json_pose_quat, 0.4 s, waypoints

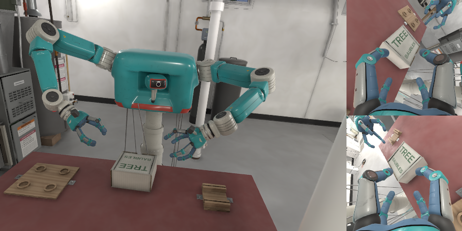R 469 -158 162, 9 81 -58, -5 -58 -81, 66, tips 0 -39 123, 39 0 123, 0 40 123, -40 0 124. L 480 134 155, 0 -82 -57, 0 -57 82, 86, tips 0 49 124, 49 0 123, 0 -50 123, -49 0 123. Base. Camera 1201 130 564, -93 -1 -36, -5 99 9
{"right": {"position": [0.469, -0.158, 0.162], "rotation": [0.455, -0.889, 0.042, -0.030], "gripper": 0.066, "thumb": [0.000, -0.039, 0.123], "index": [0.039, 0.000, 0.123], "middle": [0.000, 0.040, 0.123], "ring": [-0.040, 0.000, 0.124]}, "left": {"position": [0.480, 0.134, 0.155], "rotation": [0.462, 0.887, 0.001, -0.002], "gripper": 0.086, "thumb": [0.000, 0.049, 0.124], "index": [0.049, 0.000, 0.123], "middle": [0.000, -0.050, 0.123], "ring": [-0.049, 0.000, 0.123]}, "base": [0.000, 0.000, 0.000]}

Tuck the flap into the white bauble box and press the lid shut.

{"right": {"rotation": [0.455, -0.889, 0.041, -0.029], "thumb": [0.000, -0.040, 0.123], "index": [0.039, 0.000, 0.124]}, "left": {"position": [0.481, 0.137, 0.155], "rotation": [0.462, 0.887, 0.002, -0.003], "thumb": [0.000, 0.050, 0.124], "index": [0.050, 0.000, 0.123], "middle": [0.000, -0.049, 0.123]}}
